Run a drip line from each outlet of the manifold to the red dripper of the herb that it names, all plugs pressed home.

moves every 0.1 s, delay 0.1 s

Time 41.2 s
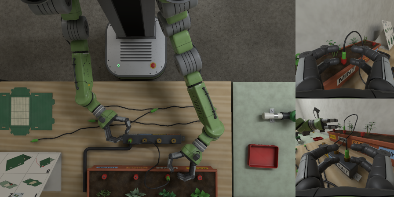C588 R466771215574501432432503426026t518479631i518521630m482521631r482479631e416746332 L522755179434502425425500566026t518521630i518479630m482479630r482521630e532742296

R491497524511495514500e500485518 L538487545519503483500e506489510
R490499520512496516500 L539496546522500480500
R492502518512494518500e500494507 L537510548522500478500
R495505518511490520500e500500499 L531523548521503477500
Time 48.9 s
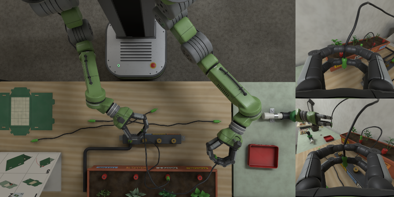C588 R494750217580511441441503419000t518492630i518506630m482511628r482488629e419758326 L557740188455516412411495545000t518507630i518493630m482488629r482511628e539736304

R530511476496503491500 L478498454487493502500
R525517480497503493500 L481508461490493501500
R520523484498503495500 L484516469492493500500
R513525489499503498500 L489521480495494499500
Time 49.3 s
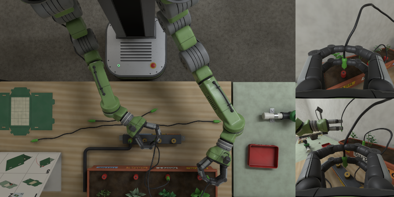C588 R504754209579500439439506421000t518492630i518506630m482511628r482488629e423759319 L551741172461503408408498539000t518507630i518493630m482488629r482511628e537738298

R507524494500502499500 L492523490
R502521498 L495521497499498499500
R500516500500501500500 L497516500
R499509501 L498509501
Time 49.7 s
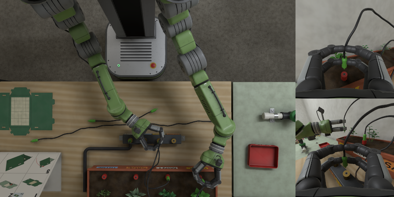C588 R507765205577498436437507423000t518492630i518506630m482511628r482488629e425762315 L549751167466500406406499534000t518507630i518493630m482488629r482511628e536742295

hold
hold
hold
hold
